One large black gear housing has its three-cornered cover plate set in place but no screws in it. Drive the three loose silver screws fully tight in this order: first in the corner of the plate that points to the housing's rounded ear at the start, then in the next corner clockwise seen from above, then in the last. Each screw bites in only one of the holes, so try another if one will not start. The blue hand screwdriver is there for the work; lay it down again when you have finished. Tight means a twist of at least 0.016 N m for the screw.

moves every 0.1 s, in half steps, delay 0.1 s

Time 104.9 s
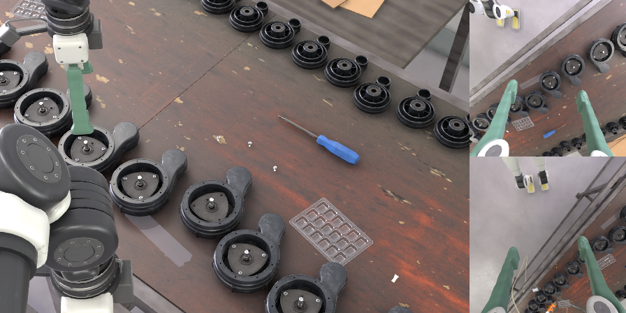C550 R468708354500600500489500599124e462627282 L445732477500600500489500599124e375633476

hold
R500506500 L500506500
R500516500e504516500 L500516500e502522506
R502530500500500502500e508532500 L500530500500500502500e502542508
R502542500e510542499 L500542500e502554508
R500548502e510544499 L502548500e501556510
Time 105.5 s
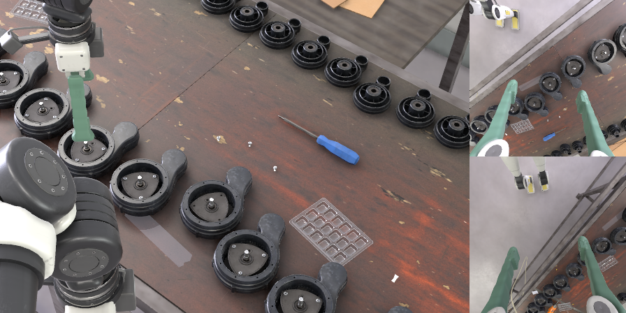C550 R469714354499600500489500599124e463631282 L445738477499600500489500599124e376638478

R498550500e510544501 L500550500e501556510
R500542500e508542500 L498544500e498550506
R500540500e508542500 L498542500e498548504
R500540500e506540500 L500540500e500546504
R500540500e506538502 L502538500e500546504
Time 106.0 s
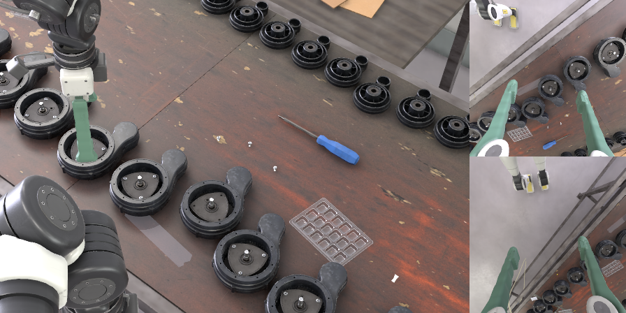C550 R469728354499600500489500599124e467645282 L445752477499600500489500599124e376656480

R500540500e506540502 L502540500e500546506
R500538500e506538500 L500538500e498546504
R500540500e506540500 L498540500e498546504
R500542500e508540502 L500540500e498548504
R500540500e506538502 L500540500e498548504
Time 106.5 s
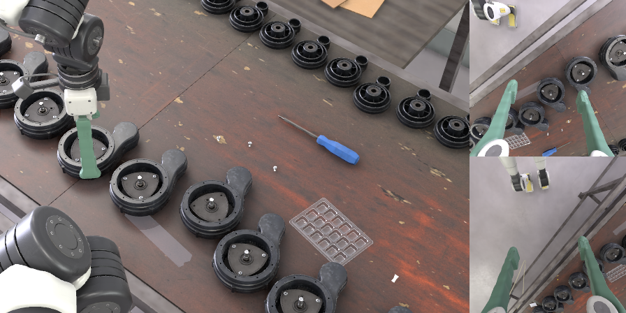C550 R469738354499600500489500599124e468654282 L445762477499600500489500599124e375666481

R500530500500500498500e502534500 L502532500e496542502
R498516500e500524500 L500520500500500500500e496532500
Re500508500
hold
L500500500
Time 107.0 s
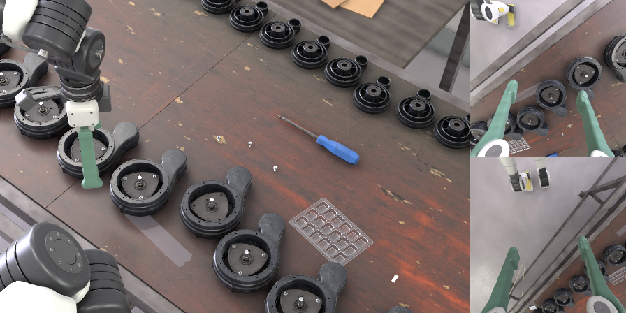C550 R468743355500600500489500599124e469661282 L445767477500600500489500599124e375675481

hold
hold
L529514520500534498460e526486493
L556526543500568498460e556480491
L567532553500580500460e572484490
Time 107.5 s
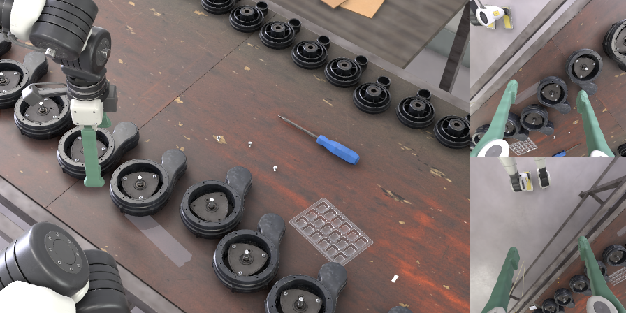C550 R468743354500600500489500599124e469661282 L451770481500600500514500599124e381673480

L569534554500582500500
L569534556502584498500
L571532556502586496500
L571532556502586496500
L575534558502588496460
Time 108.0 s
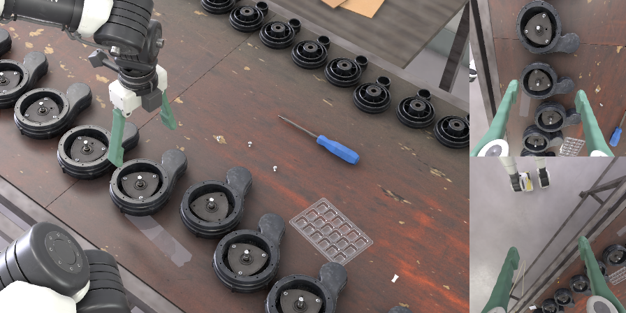C550 R468743354500600500489500599124e469661282 L470779496499600499581501558106e405671476

L577534558502590498460
L577536560502594498460
L579538564502598496460
L579538564502596496460
L575540560502590496460
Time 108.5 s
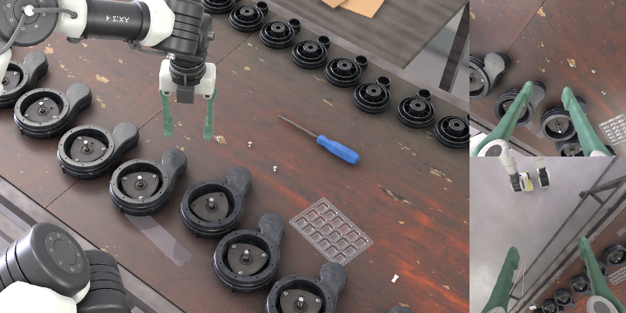C550 R468743354500600500489500599124e469661282 L492789513499600499596500473048e433681468

L561550547502568496468
L538564530502532498500
L519554517502508498500
L506528508
hold
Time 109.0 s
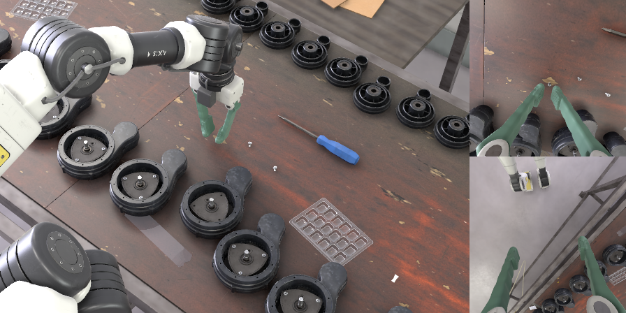C550 R469743355500600500489500599124e469661282 L501801520499600500583500445016e444697466

hold
hold
L504510500
L506520498
L502520498
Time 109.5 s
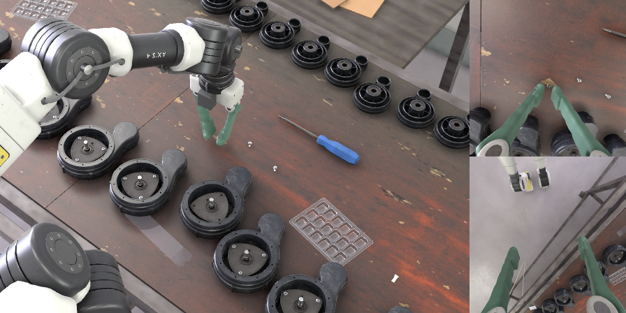C550 R468743354500600500489500599124e469661282 L501803520500600500583500445016e444698466

L500514500
L500508500
L500506500
hold
hold
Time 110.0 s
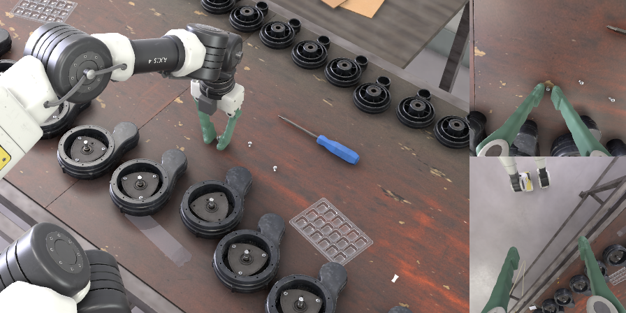C550 R468743354500600500489500599124e469661282 L502806520500600500583500445016e445700466

hold
L500498500
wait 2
L500502500
hold
L500502500
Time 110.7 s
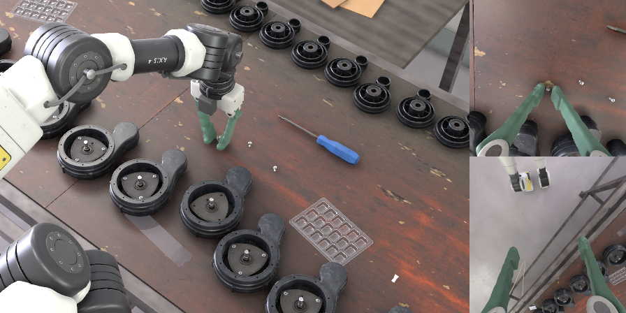C550 R468743354500600500489500599124e469661282 L502806520500600500583500445016e445700466

hold
hold
L500500500500500500494
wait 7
L500500500500500500503
L500500500500500500503
L500500500500500500503
L500500500500500500503
L500500500500500500503
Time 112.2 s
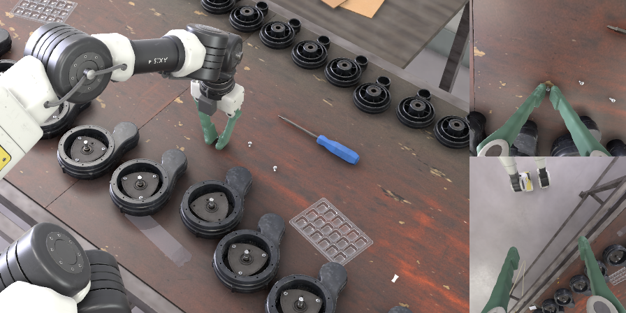C550 R468743354500600500489500599124e469661282 L502806520500600500583500445009e445700466

L500500500500500500495
hold
hold
hold
hold
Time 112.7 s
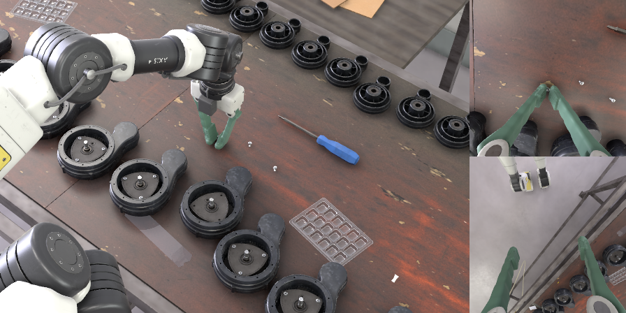C550 R468743354500600500489500599124e469661282 L502806520500600500583500445006e445700466

L500480500
L500458496500500500496
L501438480500500500497
L500428462
R500500498 L503440440
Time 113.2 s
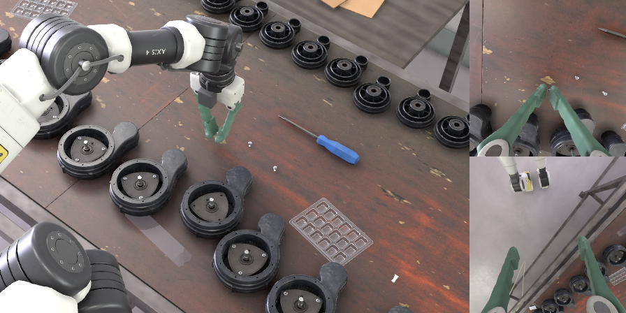C550 R469743355500600500489500599124e469661282 L502798518501600500583499445006e443693465

L502464424
L503482414
L503490408498500500505e478466499
L503494404e477484511
L503496408e483496513
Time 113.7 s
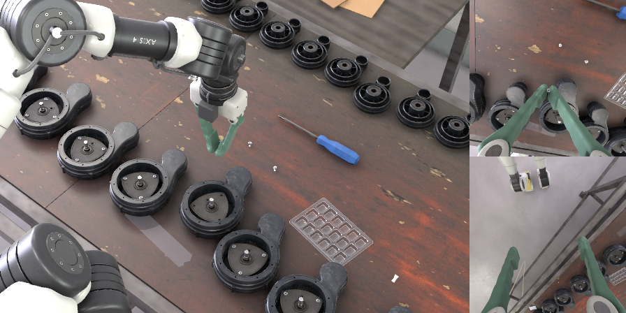C550 R469743354500600500489500599124e469661282 L502788497501600500584499445002e438677462

L504508422e495508510
L501522440e502512506
L500520468e504508502
Le504504500
L500500498
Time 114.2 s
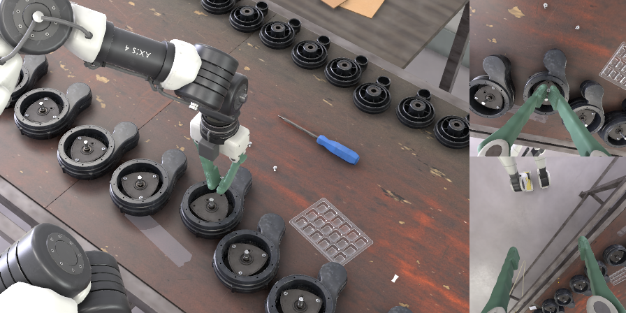C550 R469743354500600500489500599124e469661282 L503791478501600500584499445003e435677464

hold
L500498502
L499500514
L492504540500500502500
L482508571
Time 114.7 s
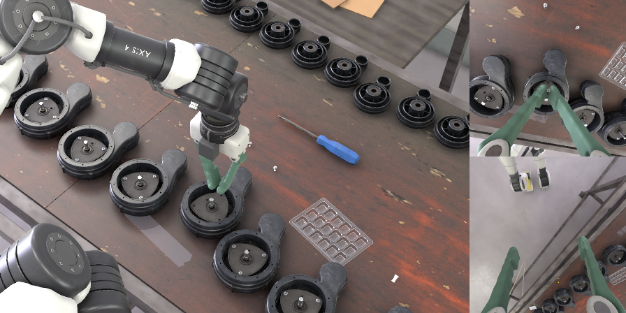C550 R469743354500600500489500599124e469661282 L503791479501600500583499445003e435678465

L475510593
L469508596
L472504580
L483500549
L495498518502500500500
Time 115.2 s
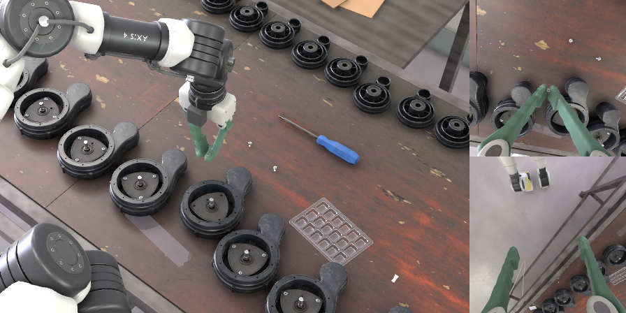C550 R469743354500600500489500599124e469661282 L496793502500600499583499445003e433682468

hold
L500500498
hold
L500502500
L502512500
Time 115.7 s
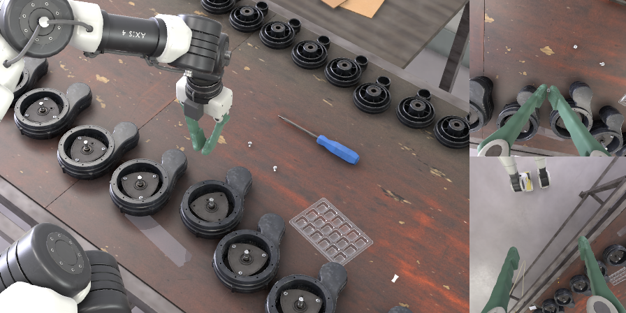C550 R469743354500600500489500599124e469661282 L495792504500600500583500445003e433683469

L502534500
L500556500
L498566502
L498556502
L498532500
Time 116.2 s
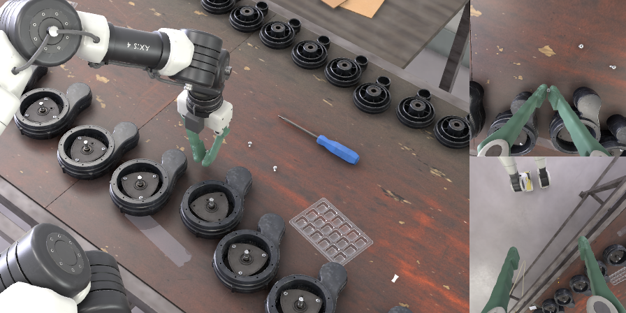C550 R469743354500600500489500599124e469661282 L495805504500600500583500445003e436691470

L500510498
hold
hold
L500508500
L500510500
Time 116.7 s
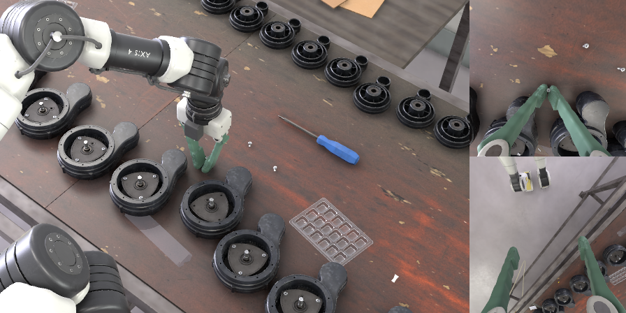C550 R468743354500600500489500599124e469661282 L495806504500600500583500445003e436691471

hold
hold
L500512500500500500506
L500514500
hold
hold
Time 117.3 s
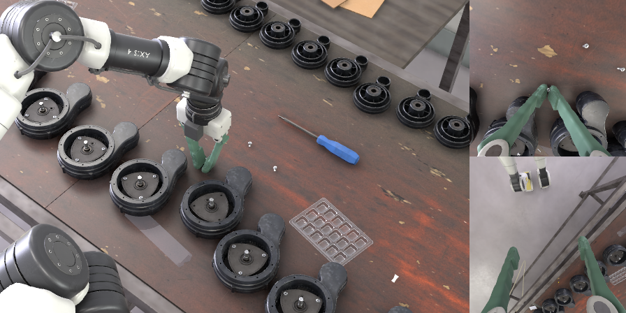C550 R468743354500600500489500599124e469661282 L496806504501600500583499445008e436691471

hold
L494516504500500502497
hold
hold
L496516502
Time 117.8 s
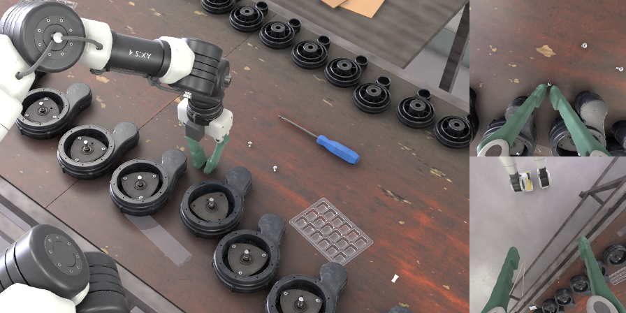C550 R468743354500600500489500599124e469661282 L496806504500600500583500445007e436691470

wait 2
L498506502
L498496502
L498486500500500500503
L500476500500502500510
L504480504500522498500
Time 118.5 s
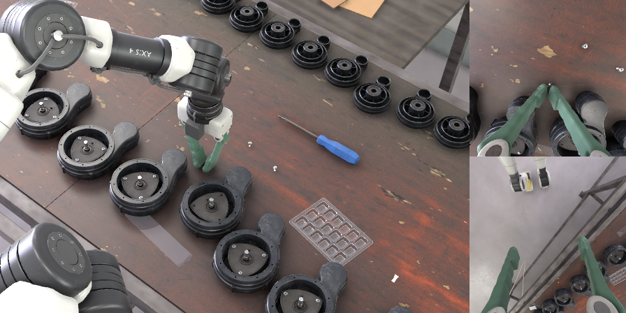C550 R469743355500600500489500599124e469661282 L496805504500600500583500445005e435690470

L513490509502544496500
L515496513502554496500
L517496513502554496500
L515496513504554496500
L513496511504550496500
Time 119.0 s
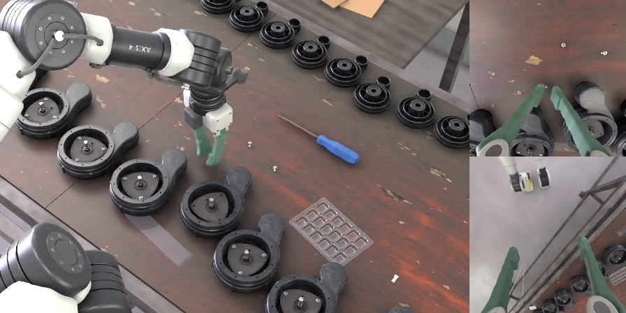C550 R469743354500600500489500599124e469661282 L499802507503600501552499415015e437687468

L508496508504530498500
L504500504502510500500
hold
hold
L500498500
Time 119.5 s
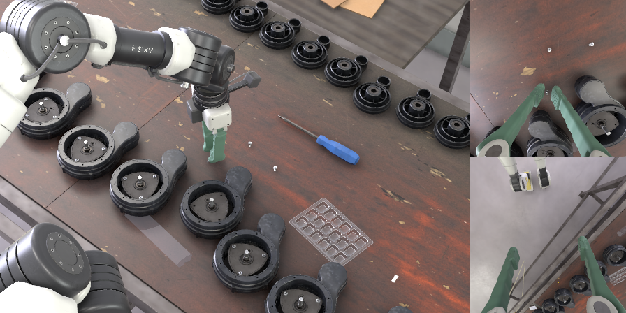C550 R469743354500600500489500599124e469661282 L500802508505600502535500406015e438687467

R500506500
R500514500e504512500 L500498500e496502500
R500522500e504522500 Le494506500
R500528500e506528500 Le494508498
R500530500e506532500 Le494508498
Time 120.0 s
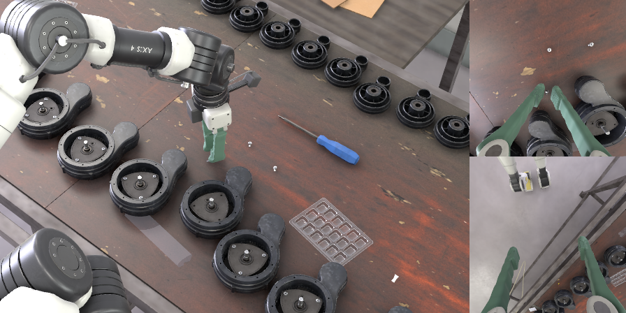C550 R469747354500600500489500599124e470666282 L500802508505600502535500406015e437688467

R500534500e508536500 Le496510496
R500536500e508538500 L500498498e494510496
R502536500e508536500 Le494510496
R500532500e506532500 L500500500e496512496
R500526500e504526500 L500502500e498510496
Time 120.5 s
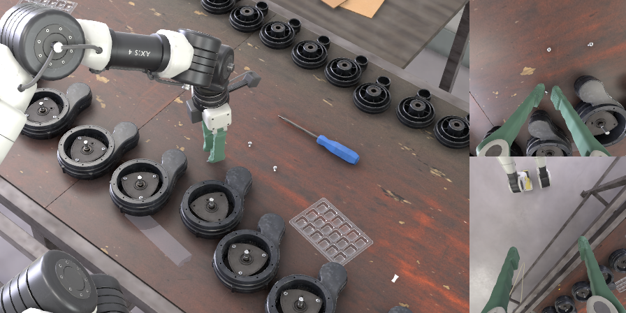C550 R469756354500600500489500599124e472674282 L500801508505600502535500406015e436690466

R500520500e504520500 L500502500e498508498
R498514500e504514500 Le500506498
hold
hold
hold
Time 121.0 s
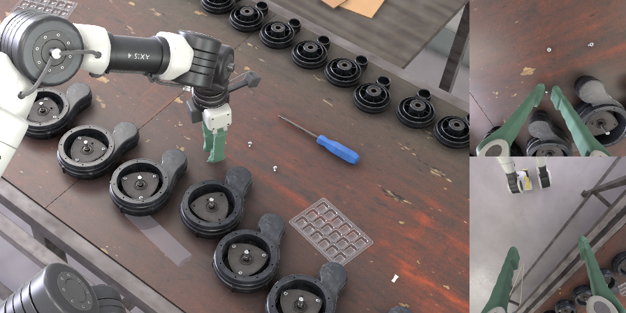C550 R468761354500600500489500599124e473679282 L500801508505600502535500406015e435692466

hold
L500518500500498500500
L500530500498494500500
L498528500
L500514500
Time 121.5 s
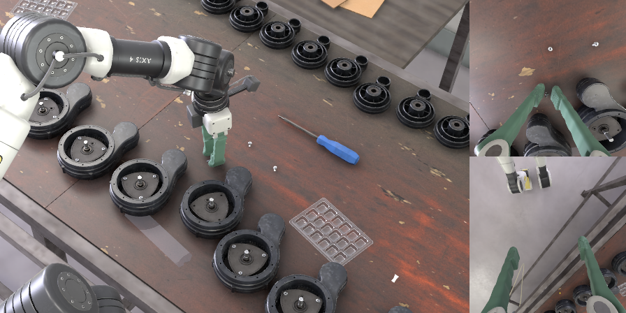C550 R468761354500600500489500599124e473679282 L500805508504600501538500407015e436694467

R500500500 L500506500
hold
hold
L500506500500500502500
L500508500498500504495
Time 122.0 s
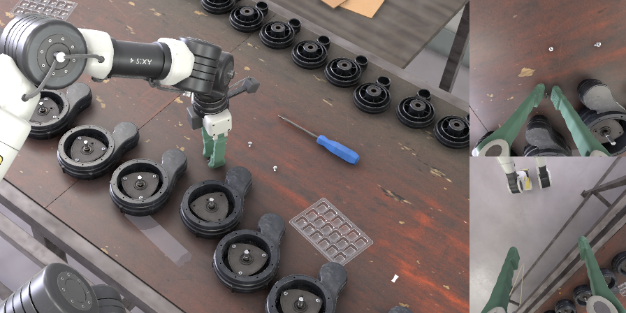C550 R468761354500600500489500599124e473679282 L500806508504600502538500407015e436695467

hold
hold
hold
L500506496500500500497
hold
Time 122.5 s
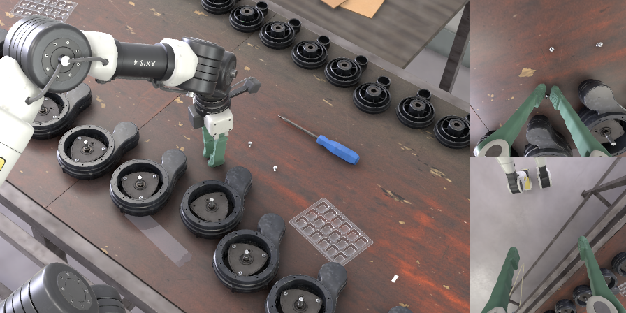C550 R468761354500600500489500599124e473679282 L500806508503600501538500408008e438696466

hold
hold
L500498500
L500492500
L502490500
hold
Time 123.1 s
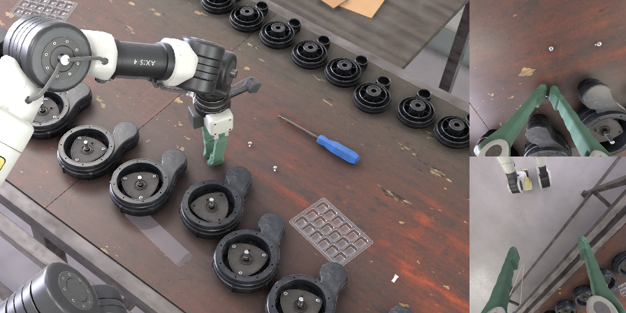C550 R469761354500600500489500599124e473679282 L500805508503600501538500407007e438695466

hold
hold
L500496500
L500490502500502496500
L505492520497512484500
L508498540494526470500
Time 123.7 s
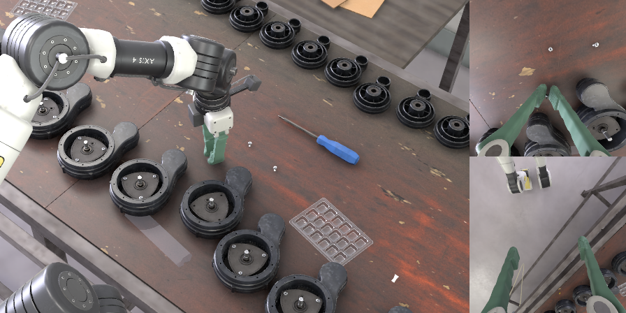C550 R469761354500600500489500599124e473679282 L500804508504600501537500407007e437694466

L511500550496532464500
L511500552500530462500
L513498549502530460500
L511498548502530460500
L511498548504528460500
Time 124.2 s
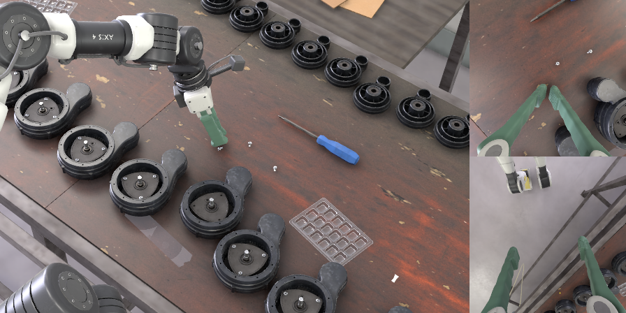C550 R469761354500600500489500599124e473679282 L504803522538592493505490401006e415702481

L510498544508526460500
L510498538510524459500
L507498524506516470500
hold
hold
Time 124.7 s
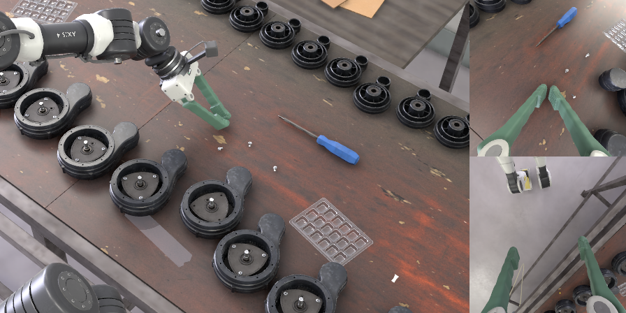C550 R468761354500600500489500599124e473679282 L506803531562577487483498401006e404713488

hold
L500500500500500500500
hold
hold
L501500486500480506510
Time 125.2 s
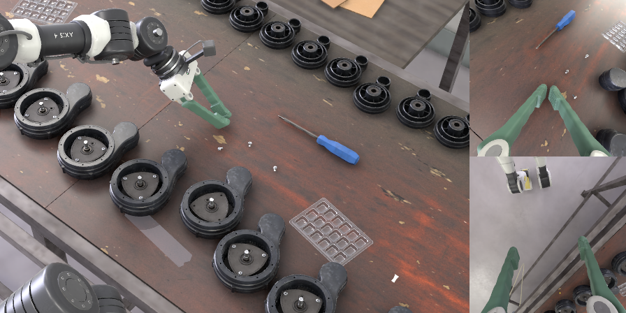C550 R468761354500600500489500599124e473679282 L506802531563576487483498402006e403713488

L501498472499460510500
L498494466499452512500
L496498466501450512500
L496500466500450508500
L496500468502450506500
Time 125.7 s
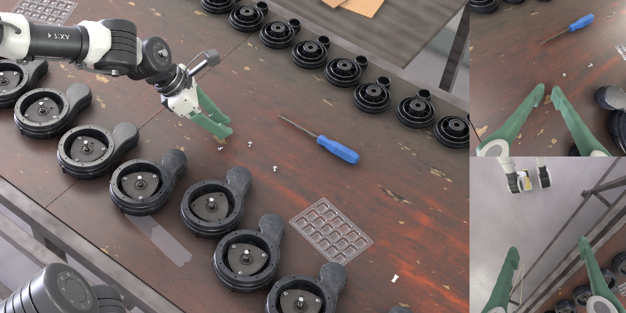C550 R468761354500600500489500599124e473679282 L506802524558581508517497402016e400704486

L498496468504450504500
L498496468504452502500
L499498480502470500500
L500500494500490500500
hold
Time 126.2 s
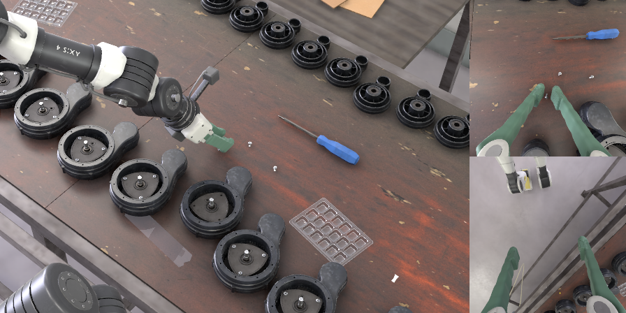C550 R469761354500600500489500599124e473679282 L505801516548581533556500417016e405696482

hold
L502508500500504500500
L502516500500506500500
L502516500
L500512500
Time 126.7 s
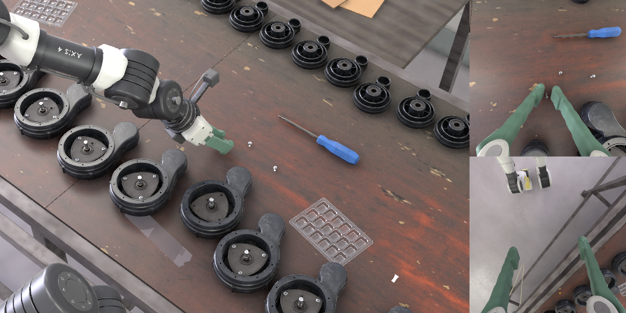C550 R469761354500600500489500599124e473679282 L505804516548582531554500416016e406698482

L500506500
hold
hold
L500504500
L500506500498502500495
hold
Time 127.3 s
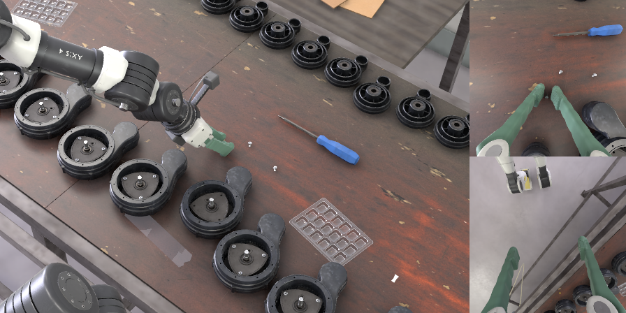C550 R468761354500600500489500599124e473679282 L505804516549582531554500416016e406698483

L500506500500500500494
hold
hold
hold
L502504496498500500497
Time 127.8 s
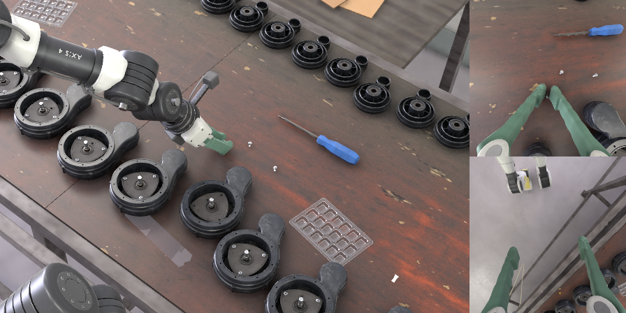C550 R468761354500600500489500599124e473679282 L505804517549582532554500416009e406698483

hold
hold
hold
hold
L500504500500500500496
hold
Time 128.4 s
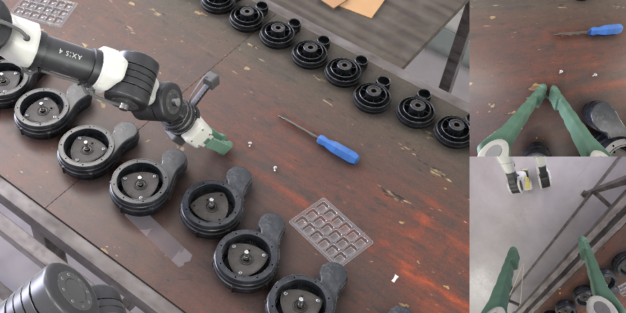C550 R468761354500600500489500599124e473679282 L505804516549582531554500416005e406698483

hold
L500508500498500502509
hold
L500508500500500500500
hold
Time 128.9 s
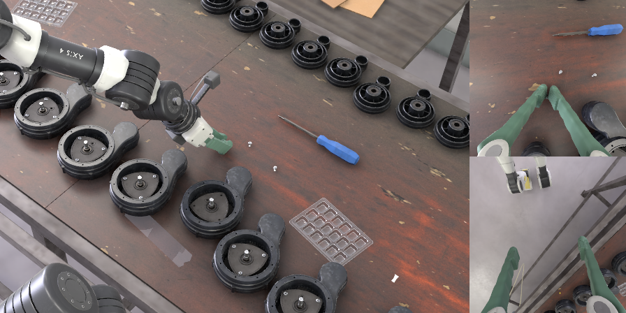C550 R468761354500600500489500599124e473679282 L505804516548582531554500416006e406698482

hold
L500500500
hold
L500502500500500500490
L500502500500500500509
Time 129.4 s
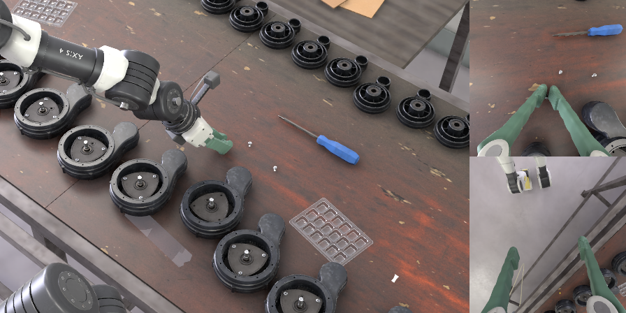C550 R468761354500600500489500599124e473679282 L505804516548582531554500416005e406698482

L500500500
hold
hold
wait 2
L500500500500500500510
hold
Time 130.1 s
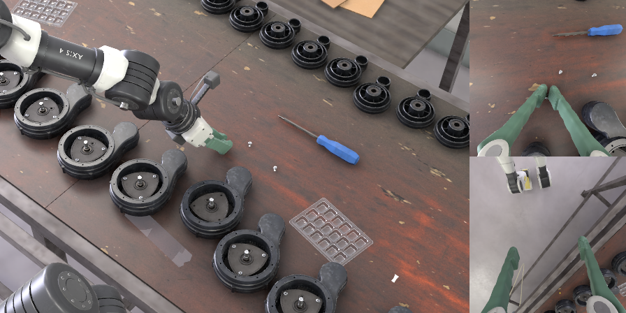C550 R468761354500600500489500599124e473679282 L505804516548582531554500416005e406698482

hold
hold
L500492500
L500480500
L498480498488482497500
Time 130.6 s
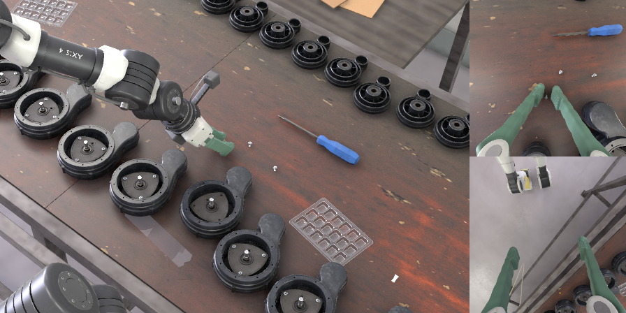C550 R469761354500600500489500599124e473679282 L505804516548582531554500416016e406698482

L498490498468452492500
L498500498453430490500
L496504498451420491500
L496502498453418490500
L496502498456418492500
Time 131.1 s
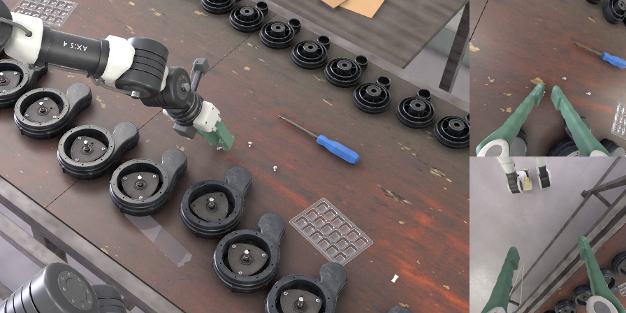C550 R469761354500600500489500599124e473679282 L505801516541588526585474454016e407700483

L494502498458416494500
L496502496460414496500
L496502496464414498500
L496502498466412500500
L496502498468410500500
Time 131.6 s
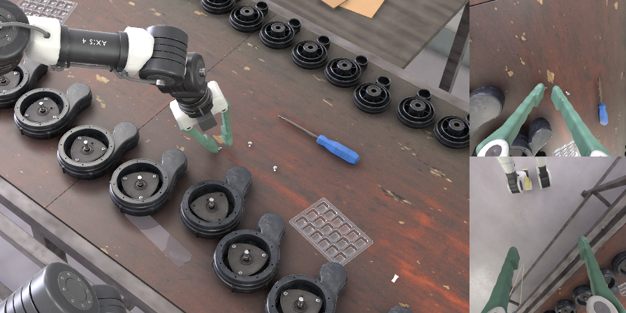C550 R469761354500600500489500599124e473679282 L503802515526595517582469548016e416704482

L496502496470410502500
L496502496474410503500
L496500498476410505500
L496500498478410507500
L496502496480410509500
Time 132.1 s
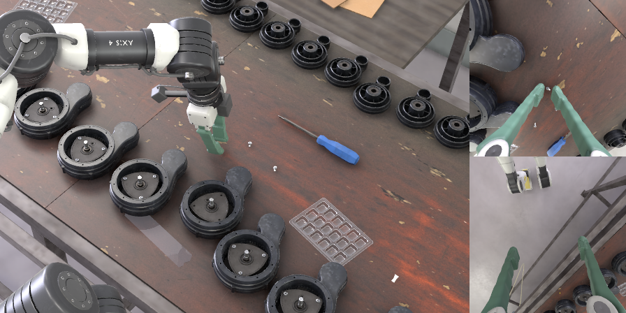C550 R468761354500600500489500599124e473679282 L502802514513599508513490599016e428707478

L496502496483408511500
L496502496487408513500e568514460
L498502496491430511500
L500498498496468506500
L498500502500492502500
